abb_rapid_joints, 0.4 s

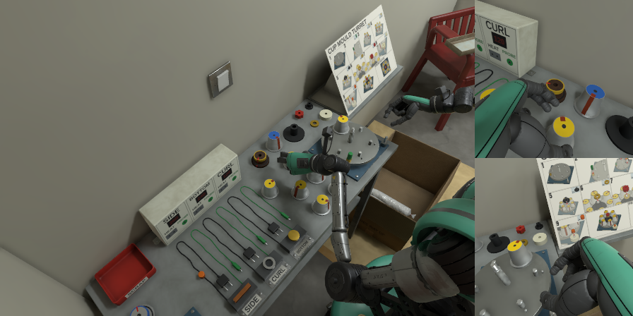R joints -16 65 2 127 46 -35 76, 448 -221 130, 25 66 -71, 94 -35 0, 15, tips 15 25 124, 15 68 125, 6 43 74, -10 40 66, -21 39 59. L joints 24 24 -39 104 -12 -71 114, 572 125 81, 57 -41 -71, -58 -81 0, 59, tips 16 -10 125, 24 -83 125, 6 -83 125, -10 -40 66, -22 -39 59. Torso joints 323. Base. Camera 49 647 1000, 55 -30 -78, -58 -81 -10
T_ROB_R: MoveAbsJ [-16.4,64.9,1.6,127.0,46.2,-35.1,75.7], vmax, fine, tool0;
T_ROB_R: g_MoveTo 15.2;
T_ROB_R: Set_thumb [15.0,25.4,123.9];
T_ROB_R: Set_index [15.1,68.2,125.3];
T_ROB_R: Set_middle [6.4,43.1,73.6];
T_ROB_R: Set_ring [-9.7,40.1,66.2];
T_ROB_R: Set_little [-21.3,38.9,59.3];
T_ROB_L: MoveAbsJ [24.3,24.3,-38.7,104.3,-11.8,-70.9,114.1], vmax, fine, tool0;
T_ROB_L: g_MoveTo 58.7;
T_ROB_L: Set_thumb [15.5,-9.5,124.6];
T_ROB_L: Set_index [24.3,-83.3,125.5];
T_ROB_L: Set_middle [6.3,-83.1,125.1];
T_ROB_L: Set_ring [-10.2,-40.2,65.6];
T_ROB_L: Set_little [-21.8,-39.3,59.3];
Set_torso [322.7];
Set_base [0.0,0.0,0.0];

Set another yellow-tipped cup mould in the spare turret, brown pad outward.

T_ROB_R: Set_thumb [14.9,25.3,123.9];
T_ROB_R: Set_index [15.0,67.8,125.2];
T_ROB_R: Set_middle [6.3,43.2,73.9];
T_ROB_R: Set_ring [-9.8,40.1,66.0];
T_ROB_R: Set_little [-21.0,38.9,59.4];
T_ROB_L: MoveAbsJ [25.3,22.2,-39.3,98.0,-13.2,-66.8,115.1], vmax, fine, tool0;
T_ROB_L: Set_thumb [15.6,-9.6,124.6];
T_ROB_L: Set_index [24.2,-83.5,125.5];
T_ROB_L: Set_middle [6.2,-83.2,125.1];
T_ROB_L: Set_ring [-10.3,-40.3,65.3];
T_ROB_L: Set_little [-21.6,-39.4,59.3];
Set_base [-0.1,0.0,0.0];
